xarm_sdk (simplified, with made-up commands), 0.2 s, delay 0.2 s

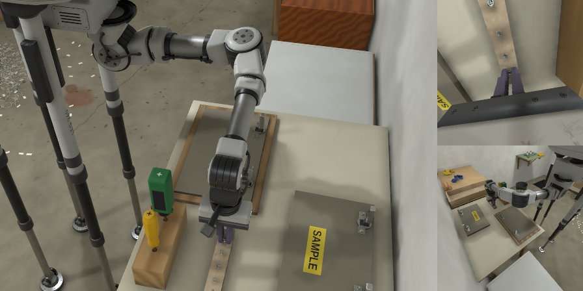R 622 -385 33, 0 0 -100, -100 -1 0, 8. Base. Camera 757 -1049 999, -16 70 -70, 98 22 0
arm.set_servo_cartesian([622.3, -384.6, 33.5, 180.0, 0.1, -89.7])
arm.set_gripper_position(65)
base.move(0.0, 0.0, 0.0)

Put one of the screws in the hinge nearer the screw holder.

arm.set_servo_cartesian([622.0, -383.6, 43.6, 180.0, 0.1, -89.6])
arm.set_gripper_position(2)
base.move(-0.2, -0.1, 0.0)
